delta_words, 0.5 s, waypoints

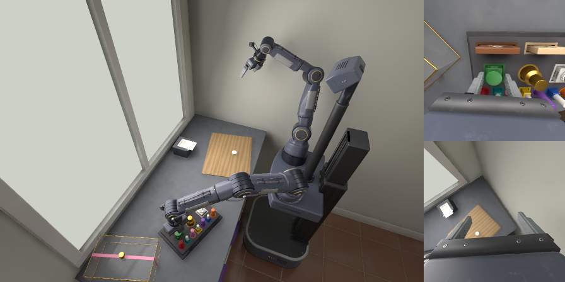R 228 656 1289, -30 88 36, 77 0 64, 105. L -165 1111 488, 0 100 0, 73 0 68, 46. Base. Camera 1169, 0 70 72, 100 0 0

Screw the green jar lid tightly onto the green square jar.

R right 0 L away 1 ccw 62 B500500500
